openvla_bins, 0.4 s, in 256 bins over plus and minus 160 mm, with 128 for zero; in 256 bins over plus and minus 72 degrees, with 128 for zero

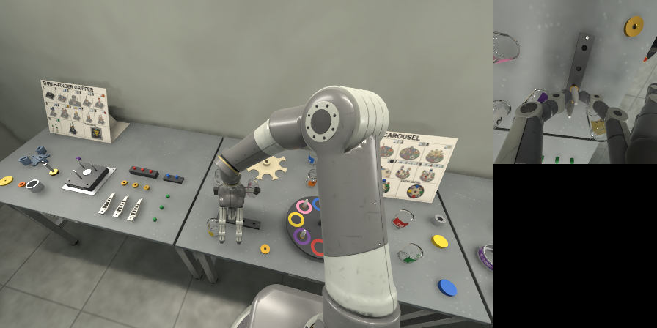R -53 194 870, -1 71 71, -3 71 -70, 11, tips 0 -18 176, 30 125 157, 0 16 178, -30 125 157. Base. Camera 854, 0 -66 -75

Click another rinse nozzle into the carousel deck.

187 109 80 128 144 145 0 128 140 122 128 120 134 128 109 118 128 120 134 128 128 128
